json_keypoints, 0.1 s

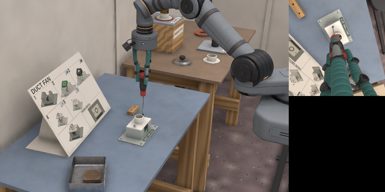R 638 -78 1061, 1 0 -100, -96 -29 -1, 31. Base. Camera 2 1384 1792, 35 -82 -45, -91 -40 2
{"arm": {"points": [637.1, -78.2, 1180.7, 662.4, -71.0, 1060.9, 613.5, -85.8, 1060.6]}, "base": [0.0, 0.0, 0.000]}

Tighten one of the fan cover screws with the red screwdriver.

{"arm": {"points": [636.0, -80.3, 1181.7, 642.7, -73.0, 1061.7, 628.8, -87.4, 1061.8]}}
